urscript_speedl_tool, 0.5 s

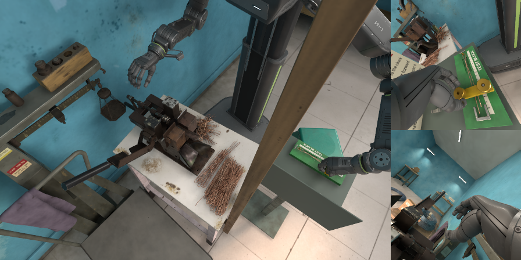R -201 639 556, -35 75 -57, -39 -67 -64, 35, tips 12 15 105, 18 63 106, 3 63 105, -10 64 102, -23 65 92. L 484 844 310, 9 99 -3, 94 -10 -34, 30, tips 14 -18 104, 20 -60 105, 5 -61 104, -8 -35 47, -18 -35 43. Base. Camera 925, -2 87 50, 100 2 0

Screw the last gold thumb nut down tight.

speedl(in_tool([0.000, 0.000, 0.000, 0.00, 0.00, 0.00]), a=5) # right
rq_move(142) # right
set_thumb([0.000, 0.000, 0.000]) # right
set_index([0.000, 0.000, 0.000]) # right
set_middle([0.000, 0.000, 0.000]) # right
set_ring([0.000, 0.000, 0.000]) # right
set_little([0.000, 0.000, 0.000]) # right
speedl(in_tool([-0.001, 0.002, -0.002, 0.00, 0.15, -1.44]), a=5) # left
rq_move(161) # left
set_thumb([0.000, 0.000, 0.000]) # left
set_index([0.000, 0.000, 0.000]) # left
set_middle([0.000, 0.000, 0.000]) # left
set_ring([0.000, 0.000, 0.000]) # left
set_little([0.000, 0.000, 0.000]) # left
set_base([0.000, 0.000, 0.000])
